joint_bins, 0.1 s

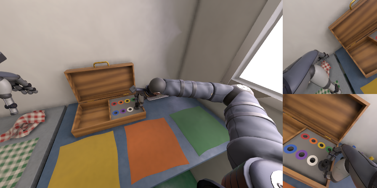R joints 87 55 -85 120 56 -69 75, 540 -160 78, 4 19 -98, 100 -2 4, 38, tips 15 20 124, 24 73 125, 6 73 125, -10 41 65, -21 39 60. L joints 127 62 -99 109 87 -81 48, 520 279 255, 0 0 -100, -100 0 0, 96, tips 15 12 123, 21 -106 124, 4 -106 125, -13 -107 122, -28 -104 102. Torso joints 553. Base. Head -20 37. Camera 132 -30 478, 75 -27 -61, -34 -94 0

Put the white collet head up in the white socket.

131 128 131 127 133 125 125 100 128 128 128 128 128 128 128 128 128 128 127 128 128 128 128 128 128 128 128 128 128 128 255 128 128 128 128 128 128 128 128 128 128 128 128 128 128 128 128 128 128 128 128 128
